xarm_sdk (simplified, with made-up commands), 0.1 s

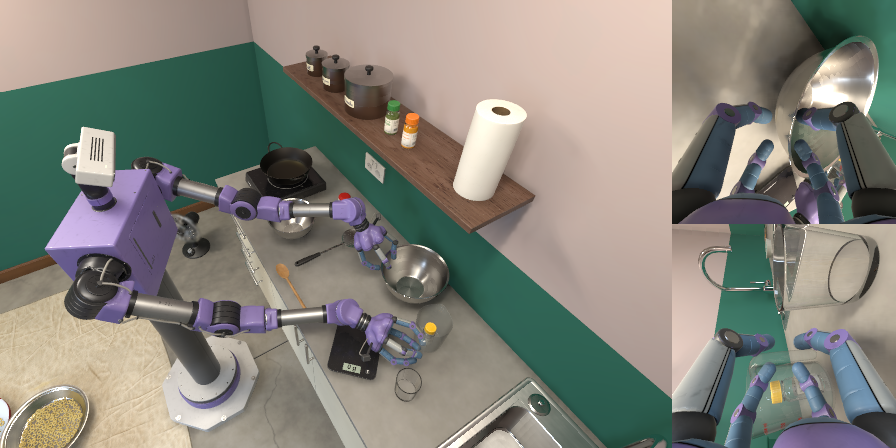R 967 -333 87, 86 -48 -21, 22 69 -69, 44, tips 0 -32 179, 32 0 179, 0 32 179, -32 1 179. L 919 33 104, 50 -30 -81, 86 31 41, 54, tips 0 37 179, 37 0 179, 0 -36 179, -36 0 179. Camera 662 -839 1248, 5 69 -72, 100 -7 0
right.set_servo_cartesian([967.0, -333.4, 86.6, -106.7, 44.0, -130.8])
right.set_gripper_position(193)
right.move_thumb(0.0, -32.0, 179.1)
right.move_index(32.4, 0.3, 178.8)
right.move_middle(-0.4, 32.0, 178.6)
right.move_ring(-32.0, 0.6, 178.7)
left.set_servo_cartesian([919.4, 32.6, 103.7, 153.0, 24.4, 98.0])
left.set_gripper_position(234)
left.move_thumb(0.0, 36.9, 179.0)
left.move_index(36.6, 0.0, 178.6)
left.move_middle(0.0, -36.5, 178.6)
left.move_ring(-36.4, 0.0, 178.6)

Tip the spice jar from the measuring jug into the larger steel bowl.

right.set_servo_cartesian([967.0, -333.4, 86.6, -106.7, 43.9, -130.9])
right.set_gripper_position(149)
right.move_thumb(0.0, -26.1, 179.1)
right.move_index(27.5, 0.3, 178.7)
right.move_middle(-0.4, 28.0, 178.6)
right.move_ring(-28.0, 0.5, 178.7)
left.set_servo_cartesian([919.3, 32.6, 103.6, 153.0, 24.4, 98.0])
left.set_gripper_position(134)
left.move_thumb(0.0, 25.1, 178.9)
left.move_index(24.5, 0.0, 178.7)
left.move_middle(0.0, -24.5, 178.7)
left.move_ring(-24.4, 0.0, 178.7)
